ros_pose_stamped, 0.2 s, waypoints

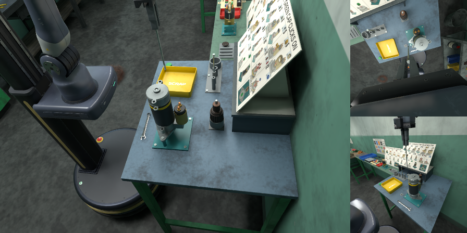R 484 -44 440, 0 0 -100, 0 -100 0, 9. Base. Camera 705 -664 793, -22 61 -76, 97 17 -14
pose: {position: {x: 0.4840, y: -0.0443, z: 0.4400}, orientation: {x: 1.000, y: 0.001, z: 0.000, w: 0.002}}
gripper: {position: 0.0089}
base: {forward: 0.0000, left: 0.0000, turn_left: 0.000}

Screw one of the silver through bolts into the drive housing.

pose: {position: {x: 0.4667, y: -0.0658, z: 0.4337}, orientation: {x: 1.000, y: 0.001, z: -0.002, w: 0.005}}
gripper: {position: 0.0050}
base: {forward: -0.0001, left: 0.0001, turn_left: 0.000}
